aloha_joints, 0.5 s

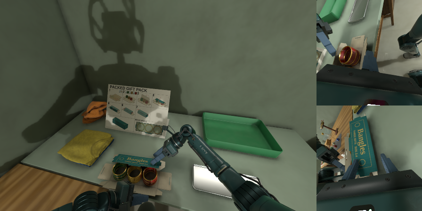R joints 31 13 -30 71 -101 86 -40, 456 -18 50, -21 78 -59, 81 -19 -55, 66. L joints 16 50 -66 122 -135 30 -60, 298 31 41, 24 -76 -61, -78 23 -58, 0. Torso joints 432. Base. Head -5 34. Camera 117 -7 598, 82 -7 -57, -8 -100 0
[0.287, 0.867, -1.146, 2.135, -2.361, 0.532, -1.052, 0.00, 0.534, 0.228, -0.524, 1.239, -1.767, 1.493, -0.706, 0.60, 0.432, 0.000, 0.000, 0.000, -0.081, 0.602]

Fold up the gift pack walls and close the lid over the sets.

[0.288, 0.868, -1.146, 2.134, -2.361, 0.532, -1.053, 0.00, 0.538, 0.219, -0.522, 1.199, -1.749, 1.502, -0.716, 0.60, 0.432, 0.000, 0.000, 0.000, -0.081, 0.602]
